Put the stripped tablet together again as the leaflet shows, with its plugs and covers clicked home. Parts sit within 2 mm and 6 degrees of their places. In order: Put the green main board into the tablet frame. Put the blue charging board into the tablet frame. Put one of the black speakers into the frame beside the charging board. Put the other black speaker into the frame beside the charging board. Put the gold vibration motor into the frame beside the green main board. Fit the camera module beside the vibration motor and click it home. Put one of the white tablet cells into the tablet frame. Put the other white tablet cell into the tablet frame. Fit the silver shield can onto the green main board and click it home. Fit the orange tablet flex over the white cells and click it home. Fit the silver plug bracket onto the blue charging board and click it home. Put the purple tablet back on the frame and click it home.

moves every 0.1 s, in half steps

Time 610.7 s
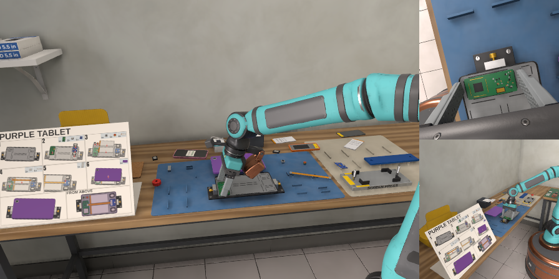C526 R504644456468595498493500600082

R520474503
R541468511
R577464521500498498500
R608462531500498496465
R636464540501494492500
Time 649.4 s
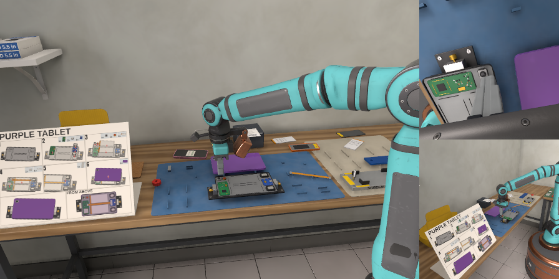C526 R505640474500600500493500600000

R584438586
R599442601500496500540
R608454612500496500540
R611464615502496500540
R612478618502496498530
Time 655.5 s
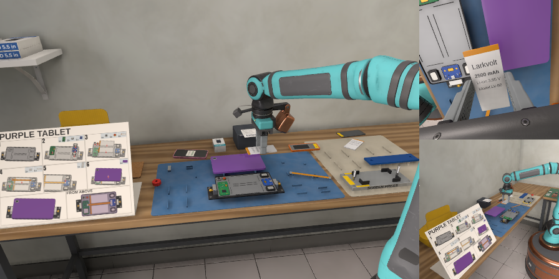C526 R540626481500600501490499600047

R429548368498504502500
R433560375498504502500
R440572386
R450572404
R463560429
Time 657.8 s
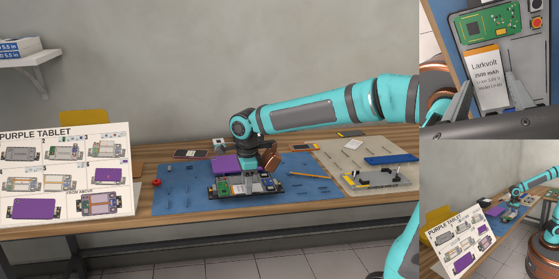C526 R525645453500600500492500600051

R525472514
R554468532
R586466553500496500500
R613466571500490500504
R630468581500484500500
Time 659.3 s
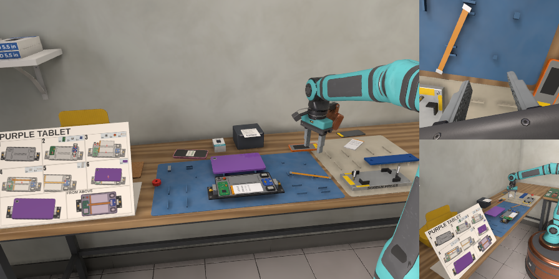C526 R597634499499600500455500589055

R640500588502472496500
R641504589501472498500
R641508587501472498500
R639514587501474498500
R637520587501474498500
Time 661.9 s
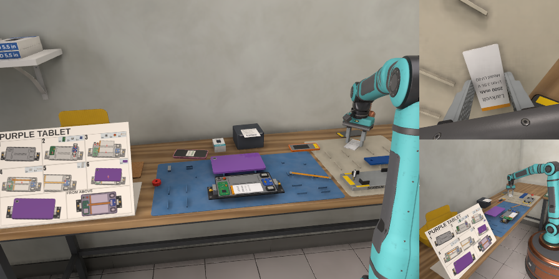C526 R653652536500600500430500571047

R499498499
R499496499500500500496
R499484499
R497466497
R494438494501496499500
R484418490501492499500
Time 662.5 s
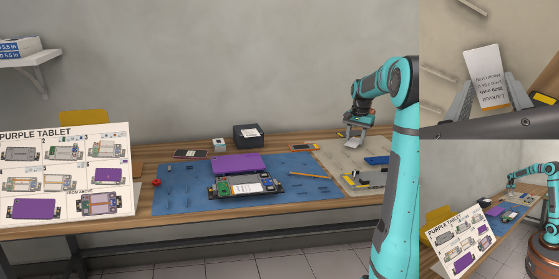C526 R653648536499600500429499571047

R455418475501480499500
R419434456500468500500
R386456439500450500500
R369474430500434500500
R360486425498422501500
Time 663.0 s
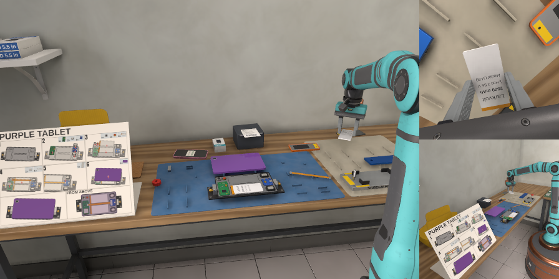C526 R637635527500600501413500550047

R357494423498414501500
R357498424498412501500
R358498424500410500500
R357498424500410502500
R358498423500410502500
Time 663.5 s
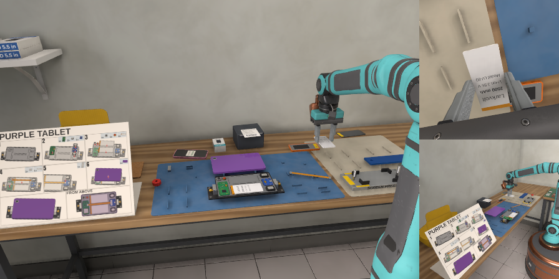C526 R610635514501600500400501495047

R358498424500410502500
R358498424500410502500
R358500425499410502500
R357500423499410502500
R357502424499410502500
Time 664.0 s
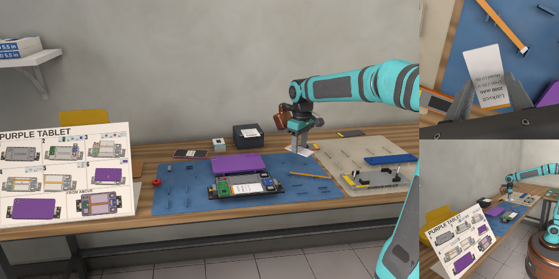C526 R578635496501600501428501431047

R356502425499410501500
R358506424498412501500
R358512424498414501500
R360518426498422501500
R361524427499434502500
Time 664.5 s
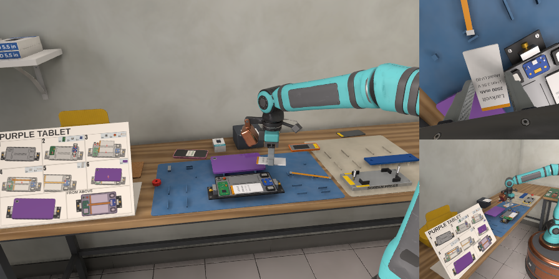C526 R551636482501600501477501403047

R368526432498452502500
R381528437498468502500
R412526453498482502500
R441522468
R471512484
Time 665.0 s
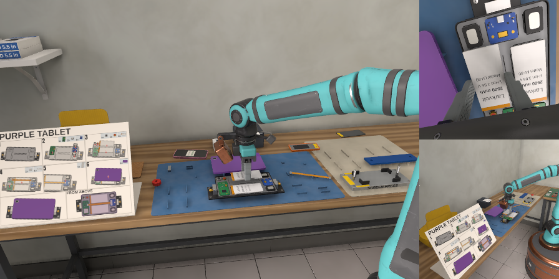C526 R525643469500600500507500400047

hold
hold
R500498500
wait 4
R504498498
hold
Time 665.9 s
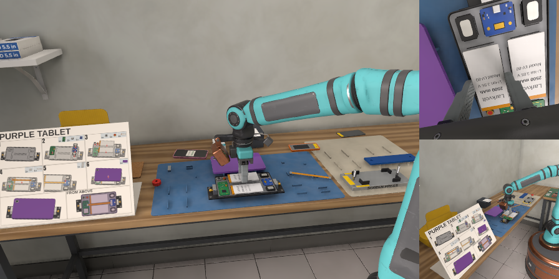C526 R524643468500600500507500400047

hold
hold
hold
R500504498
R500510498
hold
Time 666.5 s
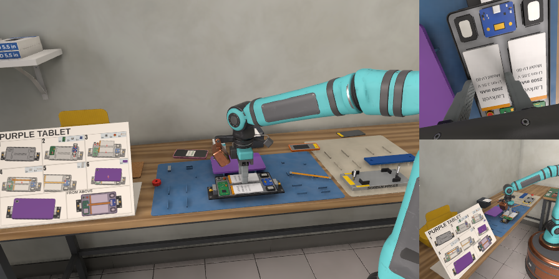C526 R524644468500600500507500400047

R502504500502500500510
R502500500502500500504
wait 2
R502498498
R502492498
R502486496
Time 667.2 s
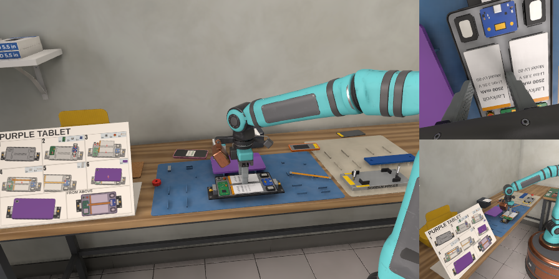C526 R524645469500600501507501400051

R503480484
R504480470
R505488458
R505498454
R502508466
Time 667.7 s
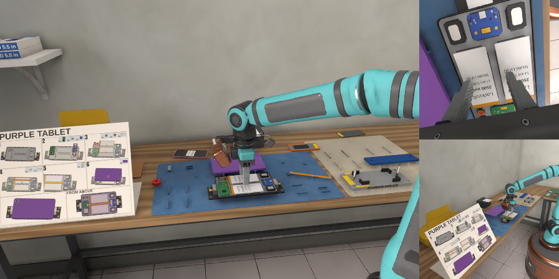C526 R524642464500600501507501400051

R501514482
R502516494
R502520498
R502518498
R502524498500500500500
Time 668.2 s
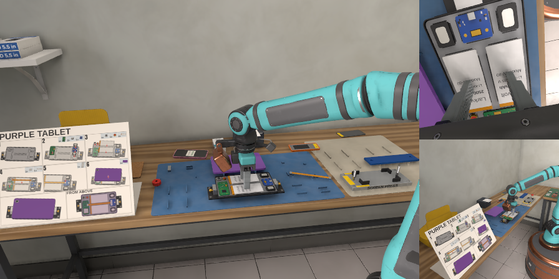C526 R524645461500600500507500400051

hold
R502526498
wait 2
R502510498
R500496500
R496484504
R483472511
R454462529500500504500
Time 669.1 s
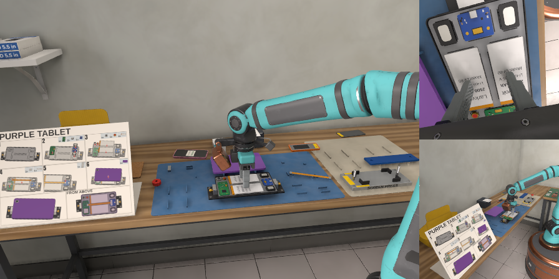C526 R524643462500600500507500400051

R422458551501502512460
R389460572500504524460
R370462581502504534460
R357468581499506544476
R350474578499506548500
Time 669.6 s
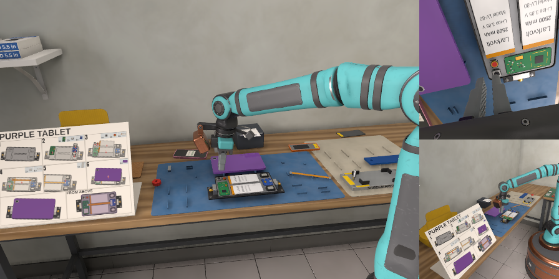C526 R501635475484599500505501400011

R342484573500508552500
R339490568502508552500
R336498562501508552500
R337500558501508552500
R336504552500508552500
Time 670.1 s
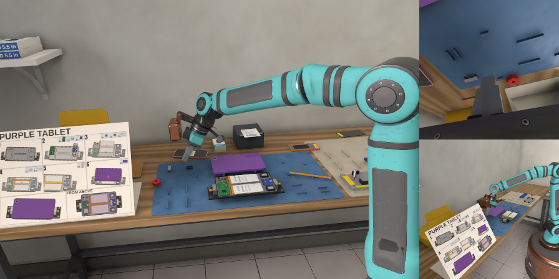C526 R468634490450587501499501400000

R334506548500508552500
R333506540501508548500
R333510532501506542500
R335512523501504530500
R339516515501502520500
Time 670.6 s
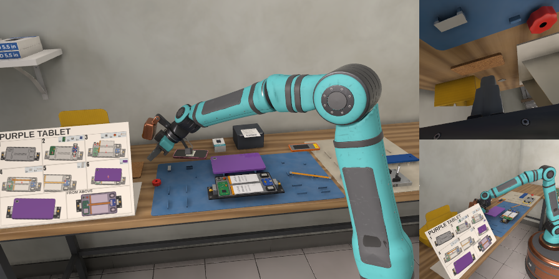C526 R436636498428569504494500400000

R346516505
R358516497
R377514494
R391512491
R403510492
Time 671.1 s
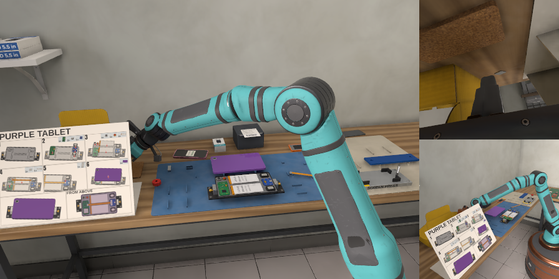C526 R404641499424565505494500400000

R407510490
R409512492
R411514492
R417514491
R427512493
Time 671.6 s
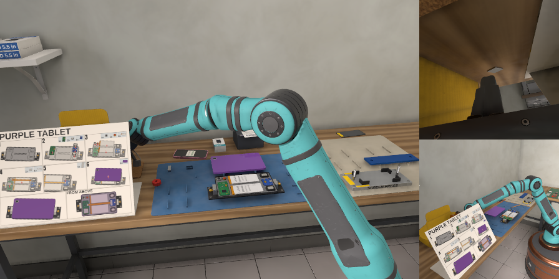C526 R384644497424565505494500400000

R445508493
R464506496
hold
R494500498
R500498498
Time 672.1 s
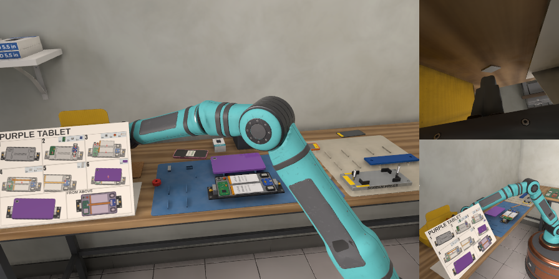C526 R376646496424564505494500400000

hold
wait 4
R504494498
hold
hold
R488504495
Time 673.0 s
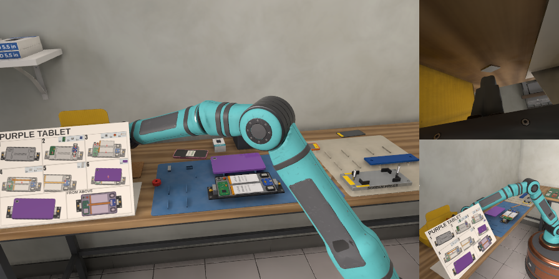C526 R376646496424564505494500400000

R476512494
R469516492
R478514495
R488508497
R496506498
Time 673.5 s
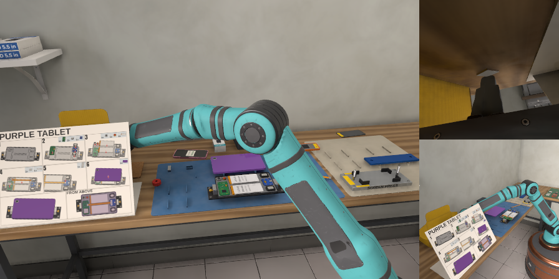C526 R372649495424564505494500400000

R498504498
R502504498
hold
hold
R508498499
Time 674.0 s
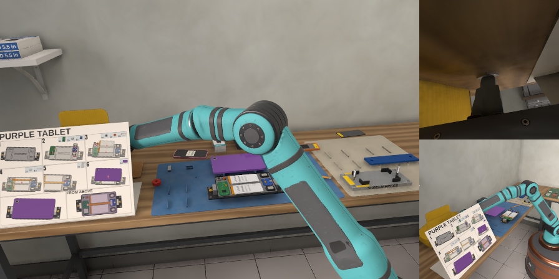C526 R371650495423564505494500400000

R518500501
R536500502
R550500501
R562500502
R566496502500502500500
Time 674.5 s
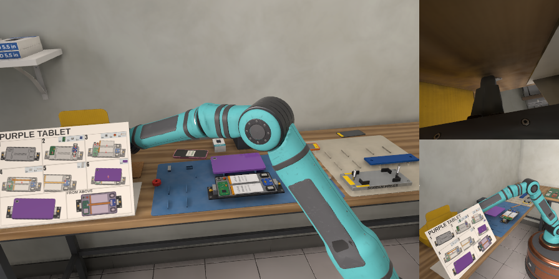C526 R377651496423564505494500400000

R572494503500504498500
R570494501500510498500
R570496499500520496500
R568498496499530494500
R566498495499536492500
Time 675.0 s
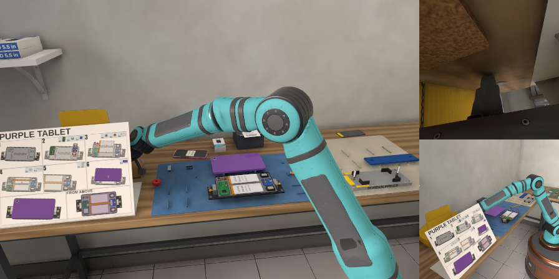C526 R392651496425565512484500401000

R564496492499538492500
R559496487498534492500
R556494485498530494500
R543496484499520496500
R531498486499512498500
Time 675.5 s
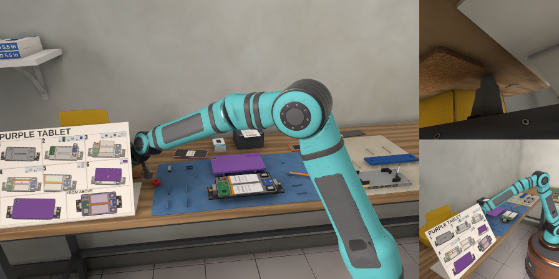C526 R404650494433569528462500408000

R518498490
hold
hold
hold
R500490500
R495482502
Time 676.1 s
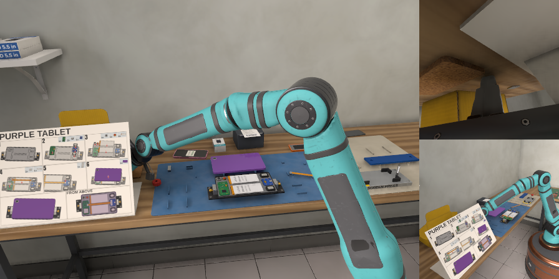C526 R406651493434569529460500408000

R478474510501494502500
R460474518502486505500
R443480520503474507500
R433486516503464512540
R429492509503460514540
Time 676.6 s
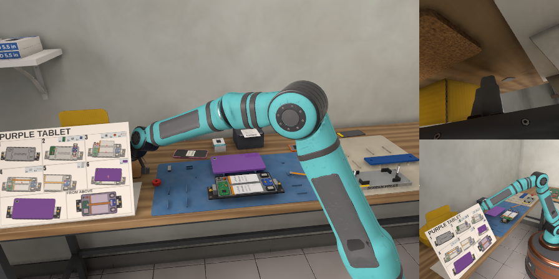C526 R399647496430567524468500405000

R425496502503462516540
R423500496503474512522
R419502492
R418504493
R423508493500498500500
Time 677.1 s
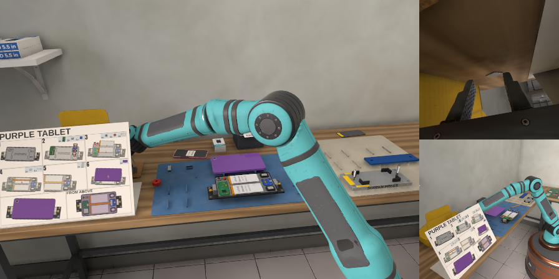C526 R383647496422562509488500401043

R435508496
R449508496
R468506498
R482504498
hold
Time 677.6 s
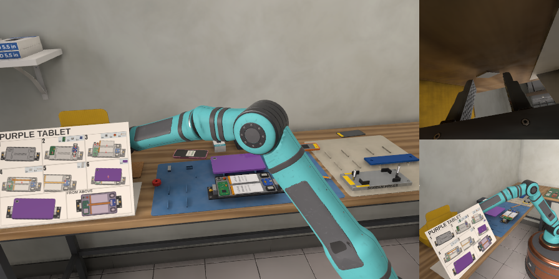C526 R370650496422562509489500401043

R498502498
hold
hold
hold
hold
R502496500500500502488
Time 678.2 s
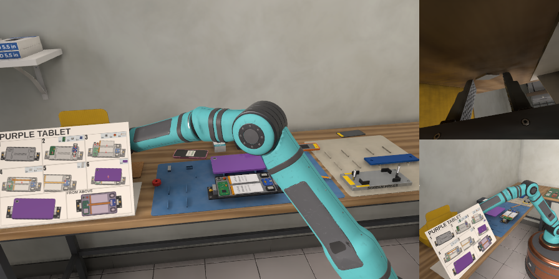C526 R370651496422562509489500401043

hold
hold
R502496498
hold
R504494498
R506490497
